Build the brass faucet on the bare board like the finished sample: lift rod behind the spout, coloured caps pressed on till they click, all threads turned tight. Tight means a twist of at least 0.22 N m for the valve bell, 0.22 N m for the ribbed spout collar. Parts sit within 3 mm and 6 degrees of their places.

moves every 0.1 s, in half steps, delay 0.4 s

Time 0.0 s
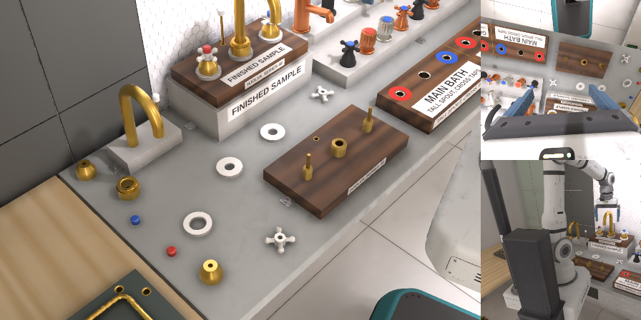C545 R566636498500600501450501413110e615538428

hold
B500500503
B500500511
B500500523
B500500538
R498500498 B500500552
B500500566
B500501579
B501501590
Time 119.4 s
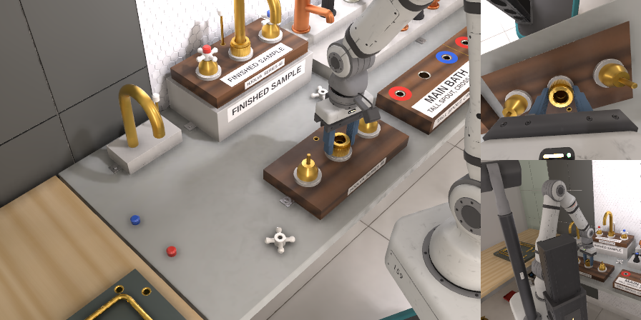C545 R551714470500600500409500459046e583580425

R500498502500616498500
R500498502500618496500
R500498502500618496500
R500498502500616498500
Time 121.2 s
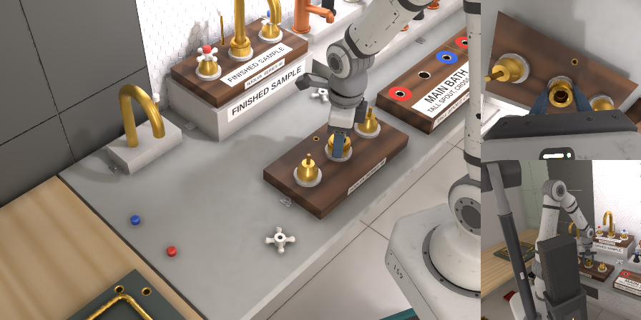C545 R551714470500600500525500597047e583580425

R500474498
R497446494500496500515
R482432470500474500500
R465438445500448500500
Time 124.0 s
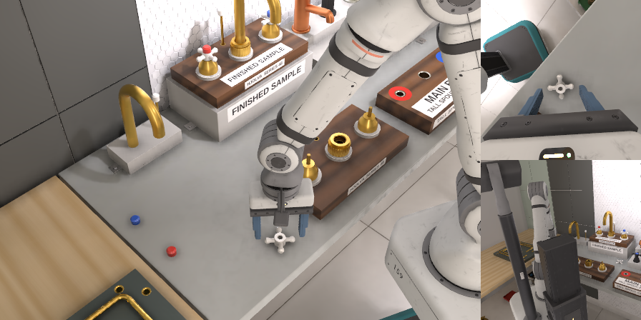C545 R517720415500600500400500495072e566581405

R500498500500500500460
R500500500500500500490
R500494500500500502490
R500472500500500500490
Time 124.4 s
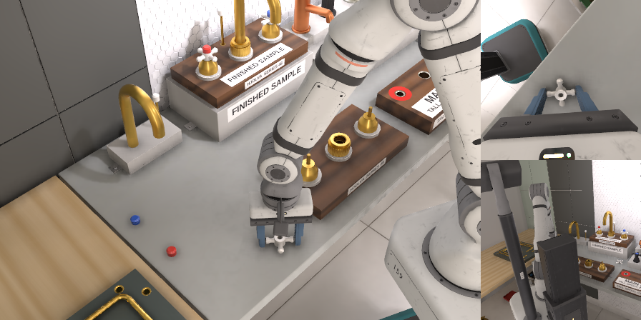C545 R517725415500600500400500495057e560584406

R501446506500498500500
R512428527500486500500
R524424552498472500500
R532430573498460500500
R537440585500454500500
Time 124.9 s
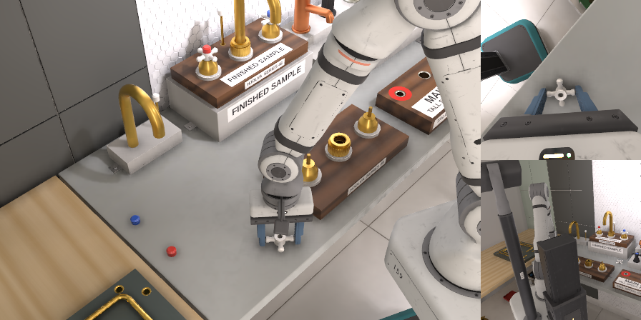C545 R517723415500600500400500495057e562583406

R541444590502452500500
R540446592502450498500
R540450592500448498500
R539460588500450498500
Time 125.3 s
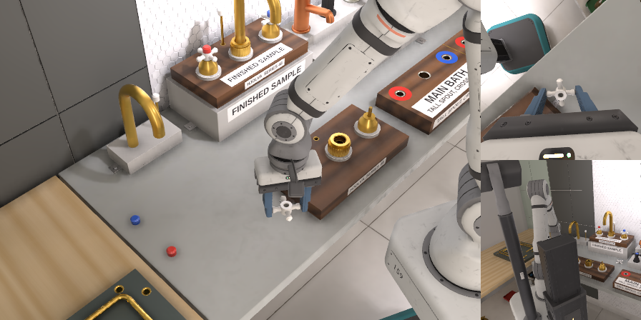C545 R521708425500600499402499478057e578578406

R527490562502462500500
R515518533502476500500
R505522512
R502510504500496498500
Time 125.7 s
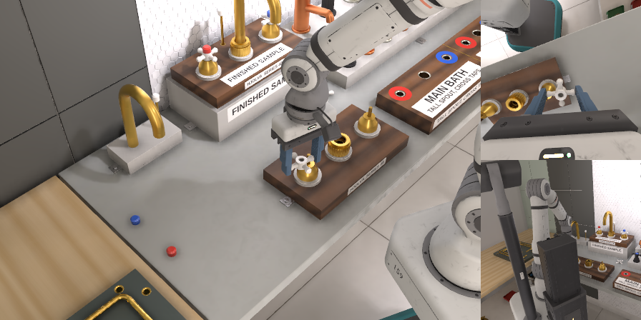C545 R529696443500600499416499445057e588576407

hold
hold
R498514498
R498526498
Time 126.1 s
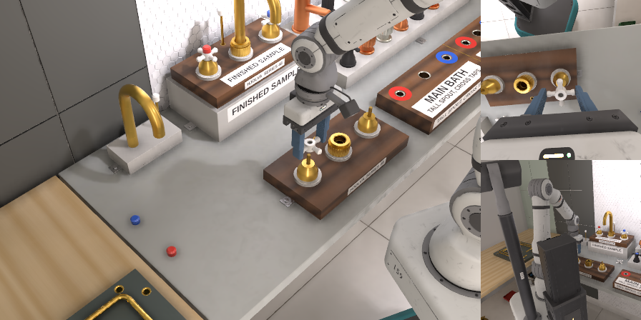C545 R533697452500600500428500430057e588576409

R498532498
R500532498
R500532498
R500528500
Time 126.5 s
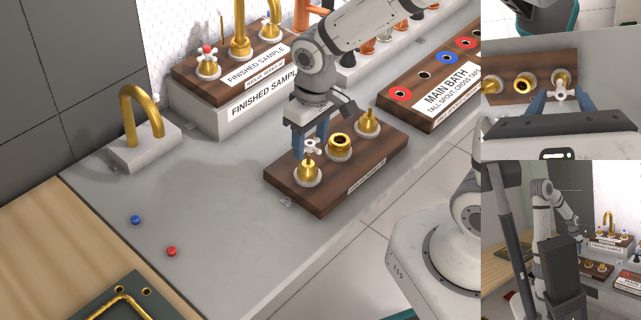C545 R533698452500600500429500430057e587576410

R500516500
hold
hold
hold
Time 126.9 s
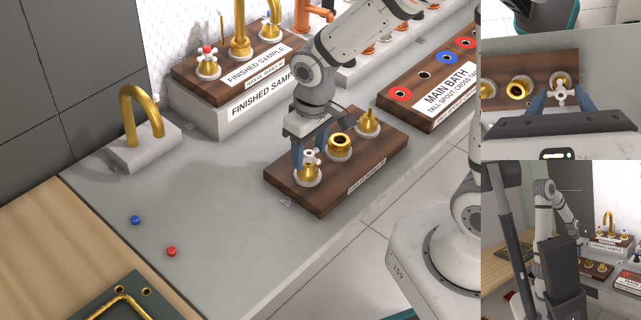C545 R533705452500600500429500430057e582577413

R500500500500500500511
hold
hold
hold
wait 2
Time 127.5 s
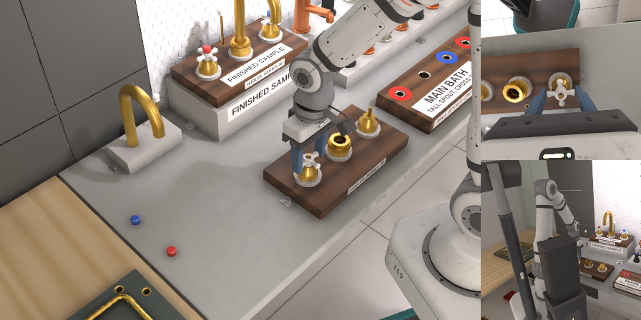C545 R533707452500600500429500430057e581578414

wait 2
R500474500
R501450506500502502504
R507450537504508504500
R514472571507516507500
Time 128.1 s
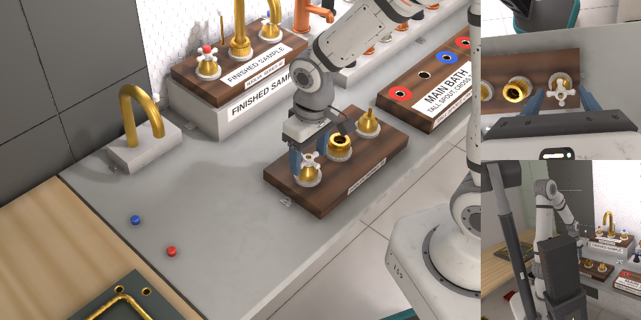C545 R533707452500600500429500430068e581578414

R520500596509522507500
R523516604511524507500
R523526608511524507500
R523528610513526507500
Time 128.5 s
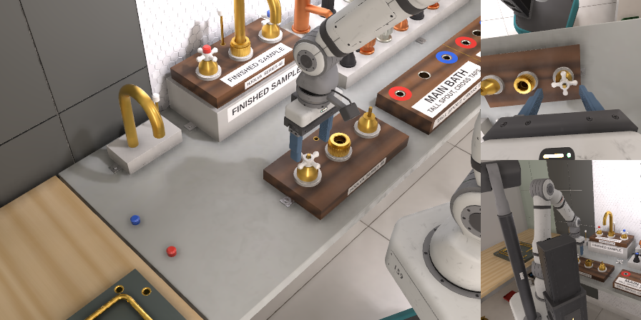C545 R534699457498600502426500433072e586576411

R525528608513526507500
R525526608513526507500
R523526610514524505500
R523528610516524505500
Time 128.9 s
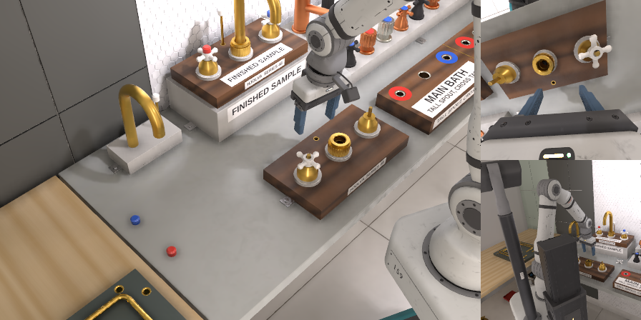C545 R538702478494599509416500446072e584578419

R525528608516526503500
R525526605514526503500
R519520586512520503500
R513514561510514503500
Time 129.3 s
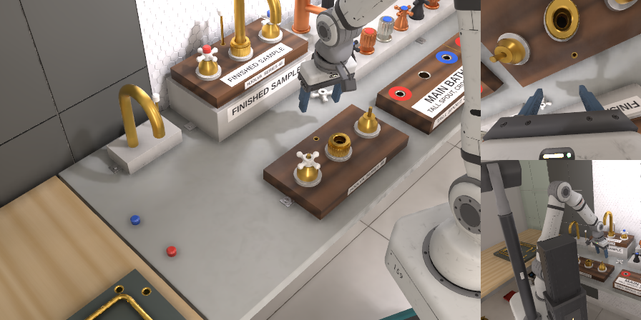C545 R543707501492598519408500462072e581582432

R507506531
hold
hold
hold
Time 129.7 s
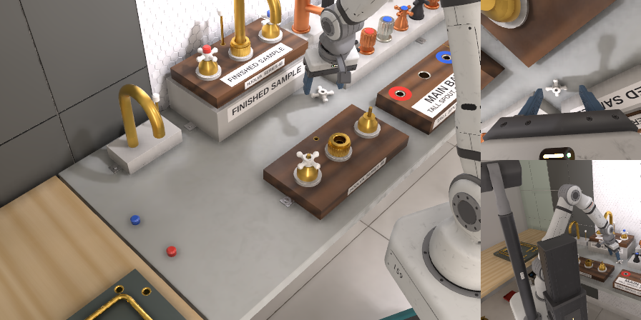C545 R547712520493596528403500477072e580588444

hold
R503512508
R505524514
R502538518
R501542514
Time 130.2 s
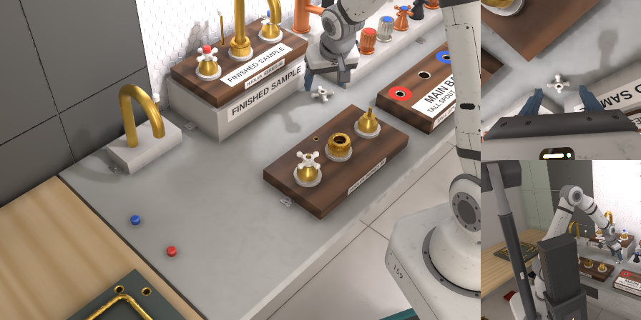C545 R548713522493595530402500479072e579590446

R499538512
R499530510
R498516506
hold
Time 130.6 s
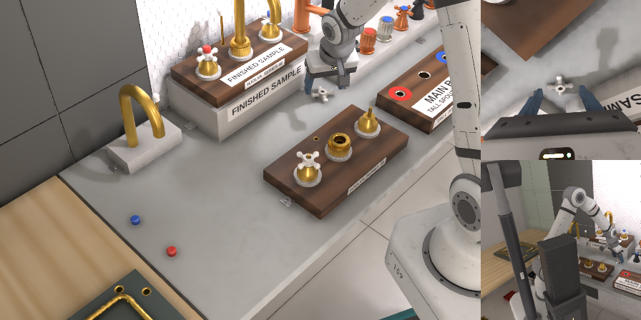C545 R549718525493595530402500479072e578592450

hold
R500500498500500500460
R500500500500500500460
R500500500500500500460
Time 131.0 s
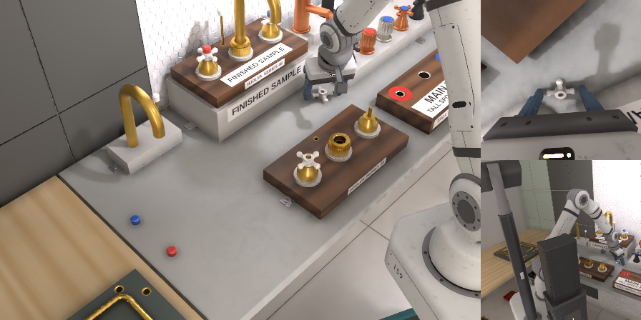C545 R548724527493595530402500479072e577596455

R500500500500500500460
R502500500500500500460
R500500500500500500490
R500496498500500500490
R501474490500500500490
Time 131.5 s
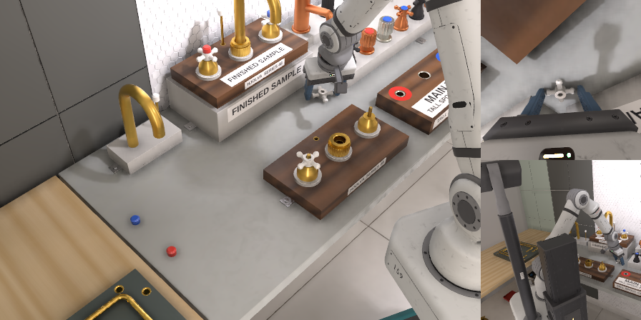C545 R548723527493595530402500479060e577596455

R506448478500498500500
R518428457500490500500
R531426436500480500500
R543432421500470500500
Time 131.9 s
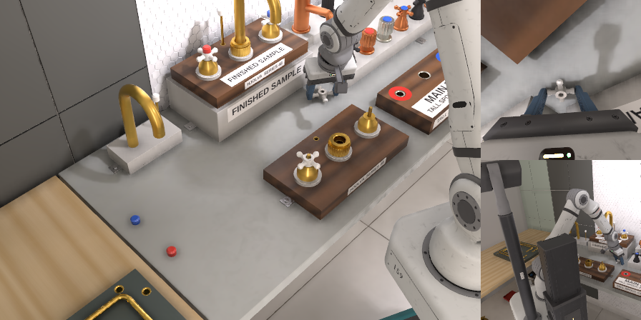C545 R548723527493595530402500479057e577596455

R547440414498464500500
R550446410498462500500
R550448410500462500500
R550450408500462500500
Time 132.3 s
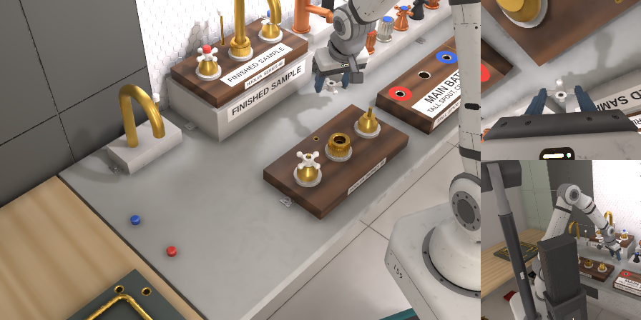C545 R553709517490595530405500470057e583587443

R545456414498462498500
R529486440498470498500
R512514471498480500500
R502522494498490500500
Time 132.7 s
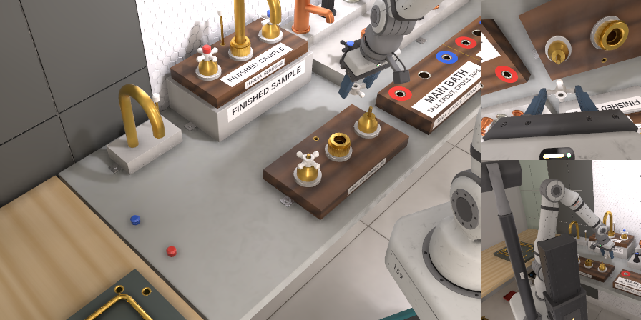C545 R563698498483595527416500445057e594578422

hold
hold
hold
R502512502
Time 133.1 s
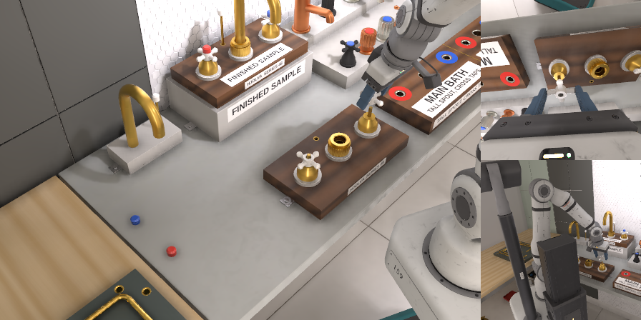C545 R569696488478595522428500430057e599575410

R502524502500498500500
R502532502
R502532500
R500530498
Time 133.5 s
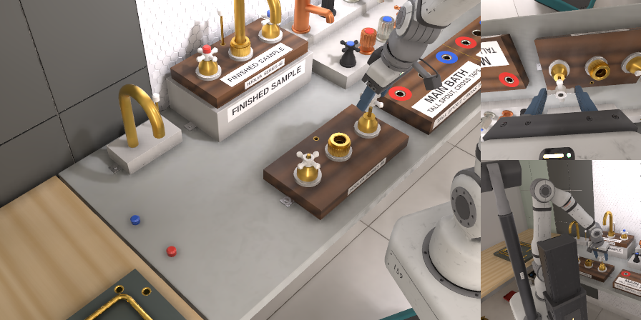C545 R569696488478595522429500430057e599575411

R500526500
R500516500
hold
hold
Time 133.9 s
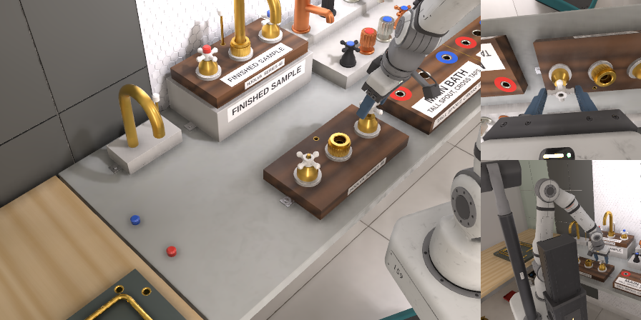C545 R569703488478595522429500429057e597576416

R500500498500500500511
hold
hold
hold
hold
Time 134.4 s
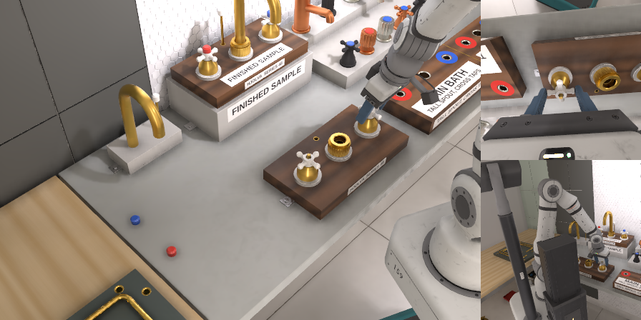C545 R569706488478595522429500429057e596577419

hold
R504474494
R505450486500500500467
R481442464498500498500
R448456447496500496500
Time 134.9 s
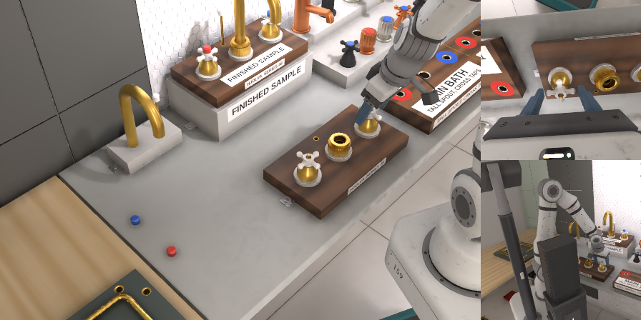C545 R569706488478595522429500429068e596577419

R423476439495500494500
R413488436494500496500
R407496436494500496500
R405498434494500496500
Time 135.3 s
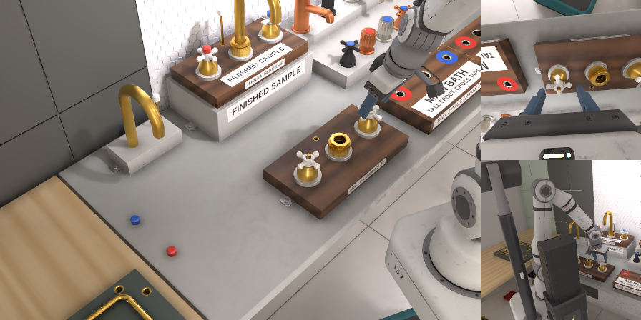C545 R569698485478595522429500429057e599575410

R405498434494500496500
R405498436492500495500
R403498436492500495500
R403502436492500495500
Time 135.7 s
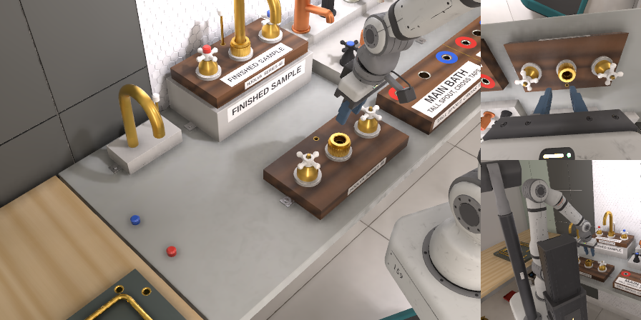C545 R552694472483597519429501430035e599574403

R405506436494498496500
R405512436494498496500
R405520434492500495500
R405526436492500497500
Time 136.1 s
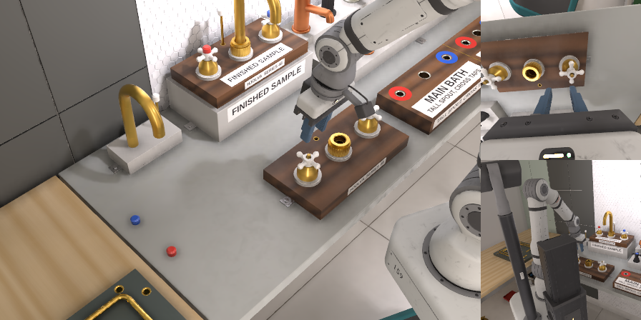C545 R532694458487598515429501430035e594575404

R407530436492500497500
R407534438492500495500
R407536438492500495500
R409536438494500496500
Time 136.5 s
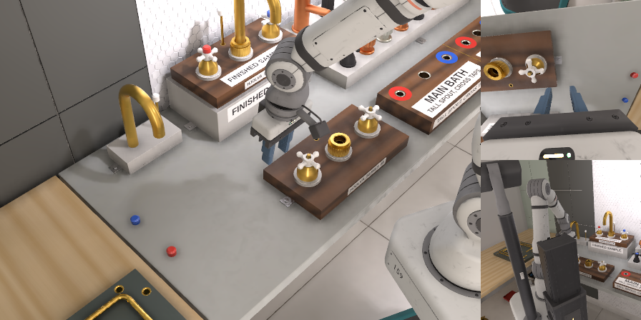C545 R513696444491599511429501430035e582577407

R411534436494500496500
R409536436494498496500
R409536438492498495500
R413534440492500495500
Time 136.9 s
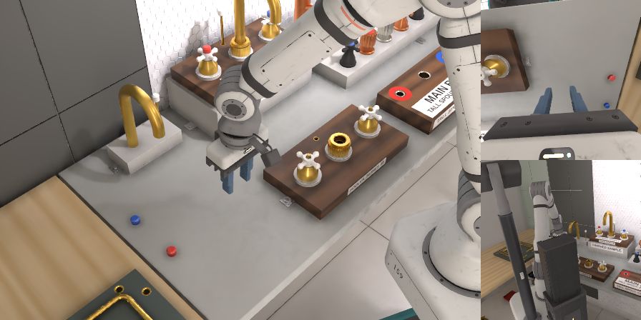C545 R494702431494600507429501430035e565582408

R428526452
R449520464496500500500
R473510482498500500500
hold
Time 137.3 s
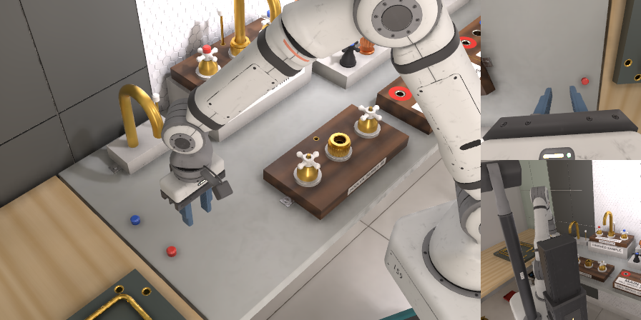C545 R476709418498600503429501429035e547591406

hold
hold
hold
R502522500
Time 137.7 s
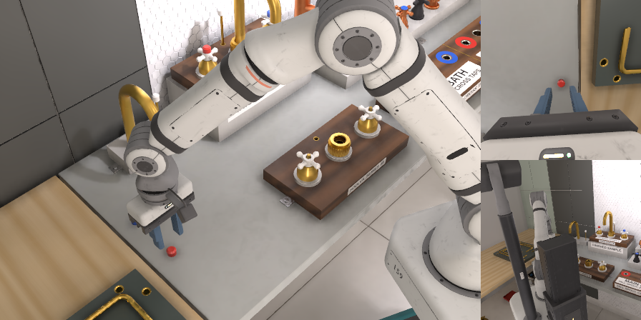C545 R465714410500600500429501430035e538598403

R504544500
R504554500
R502546500
R502528500
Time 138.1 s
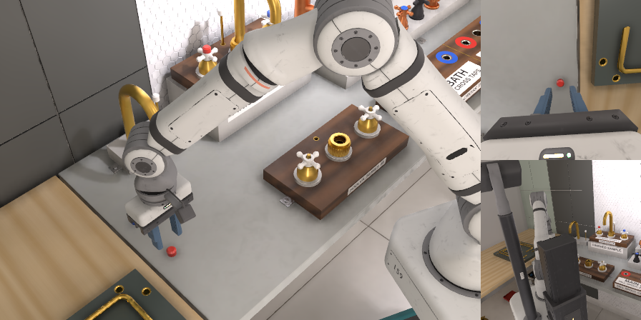C545 R464714410500600500429500430035e538598403

hold
hold
R500500500500500500465
R500500500
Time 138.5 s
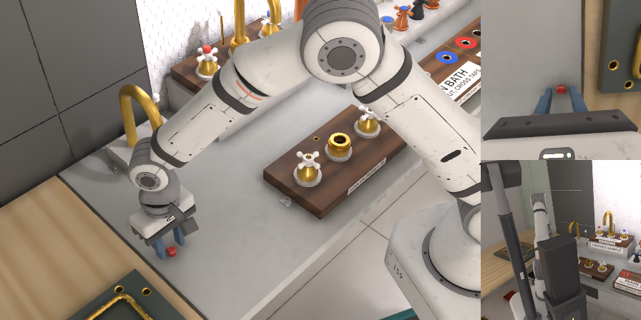C545 R465723410500600500429501430035e533602404

hold
hold
hold
hold
